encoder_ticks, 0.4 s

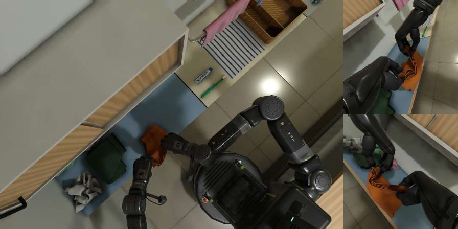R joints 106 15 -95 101 45 -64 81, 557 92 141, 24 18 -95, 90 33 29, 0, tips 17 41 123, 21 56 125, 5 51 126, -13 48 122, -28 50 110. L joints 91 58 -71 98 101 -57 -13, 551 201 142, 4 -18 -98, -63 76 -17, 0, tips 17 -46 121, 22 -60 126, 4 -58 125, -13 -53 121, -28 -54 110. Torso joints 186. Base. Camera 551 66 1179, 8 -9 -99, -71 -70 0
3259,2224,969,3200,2556,1323,2966,0,17,41,123,21,56,125,5,51,126,-13,48,122,-28,50,110,3078,2713,1236,3164,3201,1399,1898,0,17,-46,121,22,-60,126,4,-58,125,-13,-53,121,-28,-54,110,186,0,0,2048

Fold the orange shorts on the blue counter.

3272,2191,980,3062,2675,1366,2858,0,18,66,110,20,41,119,5,41,121,-13,48,122,-27,50,110,3100,2652,1237,3061,3199,1361,1891,0,19,-67,110,20,-42,119,4,-50,121,-13,-53,122,-28,-54,110,186,0,0,2048
